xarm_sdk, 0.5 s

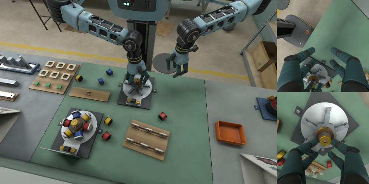R 439 71 84, 17 13 -98, -60 80 0, 30, tips 19 -21 131, 19 26 132, -19 21 131, -19 -21 131. L 353 245 116, 0 0 -100, 82 58 0, 38, tips 19 27 131, 19 -27 131, -19 -27 131, -19 27 131. Base. Camera 839 146 647, -52 -9 -85, -19 98 0
right.set_servo_cartesian([438.7, 71.0, 84.2, 179.8, 12.3, -142.9])
right.set_gripper_position(231)
right.move_thumb(18.7, -20.5, 131.3)
right.move_index(18.6, 26.1, 132.2)
right.move_middle(-18.6, 21.1, 130.9)
right.move_ring(-18.6, -20.6, 130.9)
left.set_servo_cartesian([352.7, 245.1, 116.3, 179.8, 0.1, 125.3])
left.set_gripper_position(291)
left.move_thumb(18.6, 27.2, 131.4)
left.move_index(18.6, -27.1, 130.6)
left.move_middle(-18.6, -26.8, 131.1)
left.move_ring(-18.6, 26.8, 131.4)
base.move(0.0, 0.0, 0.0)

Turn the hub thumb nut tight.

right.set_servo_cartesian([407.5, 53.8, 84.2, 180.0, 12.5, -142.8])
right.set_gripper_position(182)
right.move_thumb(19.0, -20.5, 130.7)
right.move_index(18.6, 20.6, 130.8)
right.move_middle(-18.6, 20.8, 130.8)
right.move_ring(-18.6, -20.7, 130.9)
left.set_servo_cartesian([353.9, 245.2, 115.8, 179.8, 0.1, 125.3])
left.set_gripper_position(293)
left.move_thumb(18.6, 27.3, 131.5)
left.move_index(18.6, -27.5, 130.6)
left.move_middle(-18.6, -27.2, 130.8)
left.move_ring(-18.6, 26.7, 131.4)
base.move(0.3, 0.0, 0.0)
